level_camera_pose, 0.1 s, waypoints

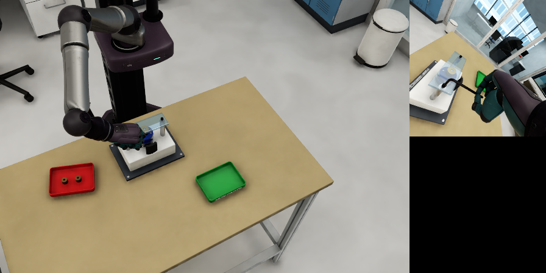R -168 1073 750, 17 98 0, 91 -16 38, 0, tips 18 38 105, 19 52 108, 7 45 62, -10 43 56, -22 41 51. Base. Camera 1255, 4 80 60, 100 -5 0
R458768437517598500591484538000t500500500i500500500m500500500r500500500l500500500 B500500500

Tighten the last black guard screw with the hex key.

R455768436517598498595484526000t502510495i503488492l501499501 B500500501
